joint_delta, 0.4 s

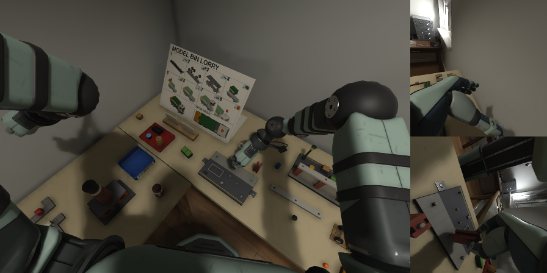R joints 107 1 -2 84 -49 -37 -135, 447 -66 933, 23 37 -90, -87 49 -2, 7, tips 12 26 104, 13 53 105, 5 38 53, -9 36 47. L joints 168 -1 -4 139 54 -9 143, 361 452 1241, 66 55 -51, 72 -65 24, 81, tips 13 10 103, 18 -89 104, 3 -89 105, -11 -90 102. Torso joints 844. Base. Head 8 56. Camera 125 10 1565, 55 7 -83, 13 -99 0

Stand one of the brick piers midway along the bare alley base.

R486519507485486490500493t501510497i502491498m500500500r500500500 B500500500
